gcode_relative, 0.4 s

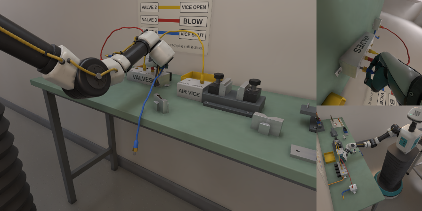R 721 -359 942, 90 -20 -40, 21 98 -1, 2, tips 18 34 106, 18 57 109, 7 45 62, -10 43 56, -22 42 51. Base. Camera -199 -662 1181, 86 30 -41, 33 -94 0

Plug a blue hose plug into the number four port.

G91 G1 X-0.4 Y-2.5 Z-10.2 A6.7 B3.8 C0.8 S0.0
M100 (thumb) 0.2 3.1 -3.0
M100 (index) 1.2 -2.2 -3.0
